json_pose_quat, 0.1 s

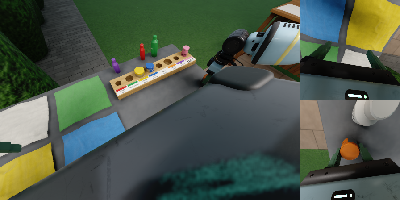R 331 -518 846, 0 1 -100, -26 97 1, 53. L 379 331 984, 0 0 -100, 1 100 0, 110. Base. Head -31 61. Camera 173 -34 1285, 42 -25 -87, -52 -85 0
{"right": {"position": [0.331, -0.518, 0.846], "rotation": [0.001, 0.129, -0.992, -0.007], "gripper": 0.053}, "left": {"position": [0.379, 0.331, 0.984], "rotation": [0.002, 0.003, 1.000, 0.000], "gripper": 0.110}, "base": [0.000, 0.000, 0.000], "head": [-0.546, 1.061]}

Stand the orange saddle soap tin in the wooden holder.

{"right": {"position": [0.331, -0.517, 0.846], "rotation": [0.001, 0.128, -0.992, -0.008], "gripper": 0.046}}
